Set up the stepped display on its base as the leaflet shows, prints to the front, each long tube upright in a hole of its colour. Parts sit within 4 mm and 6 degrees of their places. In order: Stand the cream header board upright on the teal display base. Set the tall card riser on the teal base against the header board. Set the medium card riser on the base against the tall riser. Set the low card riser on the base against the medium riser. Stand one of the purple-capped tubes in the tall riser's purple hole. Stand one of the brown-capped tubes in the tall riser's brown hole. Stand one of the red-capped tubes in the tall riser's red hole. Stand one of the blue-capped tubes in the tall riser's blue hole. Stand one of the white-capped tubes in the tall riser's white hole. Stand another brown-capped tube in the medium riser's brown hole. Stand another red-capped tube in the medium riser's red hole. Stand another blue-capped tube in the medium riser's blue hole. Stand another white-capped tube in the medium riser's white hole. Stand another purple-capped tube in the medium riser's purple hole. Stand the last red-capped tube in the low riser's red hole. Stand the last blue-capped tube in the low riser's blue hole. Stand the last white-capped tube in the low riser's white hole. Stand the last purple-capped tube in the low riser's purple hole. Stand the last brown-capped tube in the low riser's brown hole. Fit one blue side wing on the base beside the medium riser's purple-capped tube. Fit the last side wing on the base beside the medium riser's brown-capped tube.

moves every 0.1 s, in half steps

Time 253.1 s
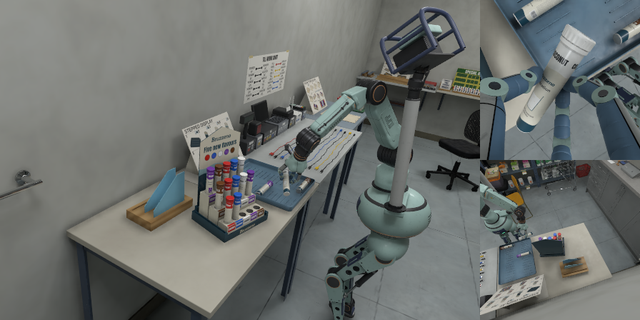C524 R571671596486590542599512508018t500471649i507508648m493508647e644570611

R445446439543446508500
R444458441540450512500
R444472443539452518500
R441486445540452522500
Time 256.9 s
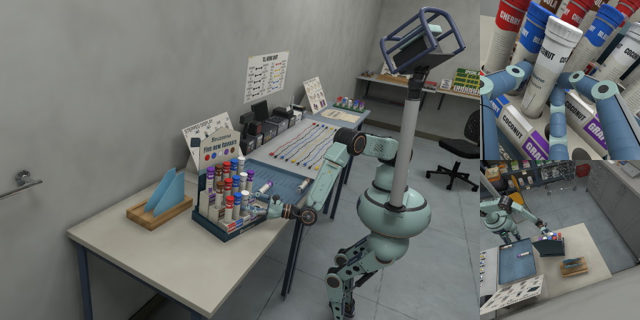C524 R526683556402497519519501598024t500456647i510498645m494499645e624616581

Rt500492499i498503500m500496499
Rt500497501i496508502m498503501
Rt500505502i497506502m497509502
Rm496514503
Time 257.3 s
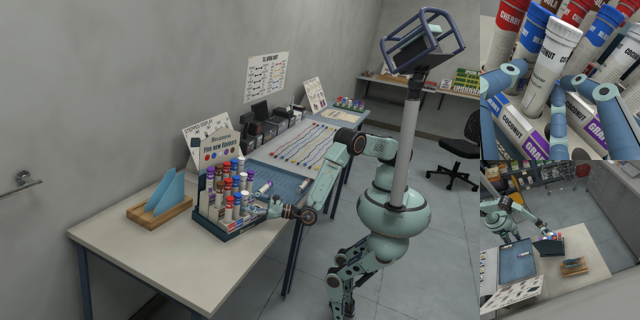C524 R526683556402497519519501598027t500453648i507505647m493503647e624616581

Rt500505501i499500500m498511502
Rt500505500m500501500
Rt500504499i500499500m501495499
Rm502494499
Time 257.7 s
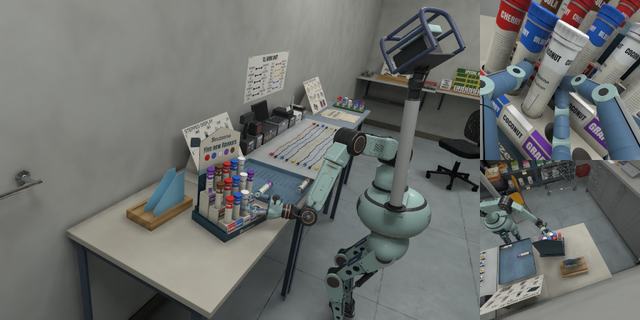C524 R526683556402497519519501598025t500458648i507504647m492507647e624616581

R502500500m502496499
R508500502t500501500
R519498505500502502500t500501500
R538492503498504501500
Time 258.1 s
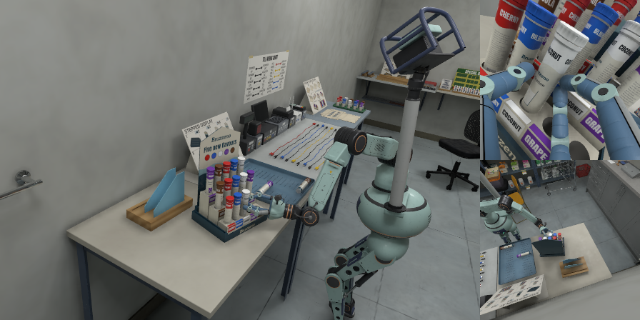C524 R529683557402497520520501598023t500459647i508504647m493505647e625615581

R553490502495508497500
R552488517480518491500t500501500
R543490535466530486500
R536492548457538481500
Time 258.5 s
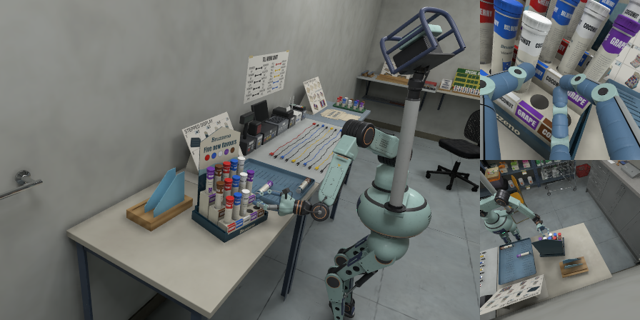C524 R539681563407510534535516592022t500460647i508504647m493504647e630606579

R530494555453542481500
R527494558449544480500
R526496562450546478500
R523498565452544478500
